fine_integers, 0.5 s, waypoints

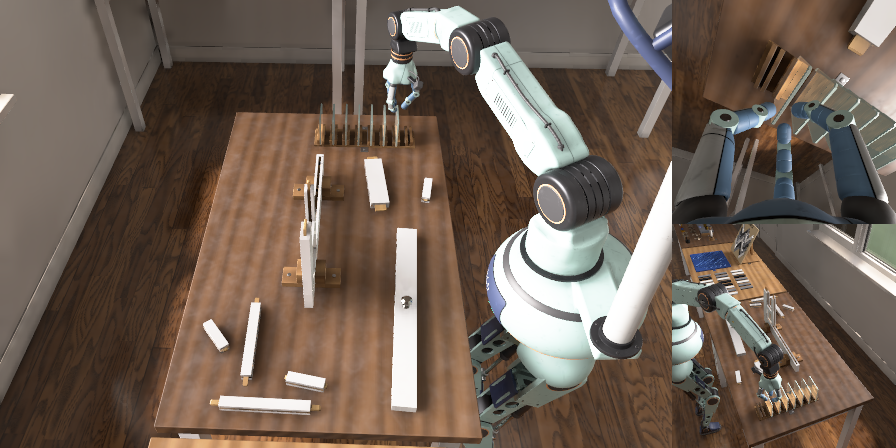R 280 -617 120, 0 0 -100, 100 0 0, 22, tips 0 -19 146, 16 9 147, -16 9 146. Base. Camera 414 805 1097, 2 -69 -72, -100 -3 0
28035,-61650,11965,-22145,-22228,-18,2174,0,-1919,14639,1616,947,14653,-1615,942,14637,0,0,0

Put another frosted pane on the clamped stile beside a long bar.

28151,-61370,9362,-22244,-22126,-17,2222,0,-1861,14652,1641,969,14666,-1638,965,14649,0,-5,0
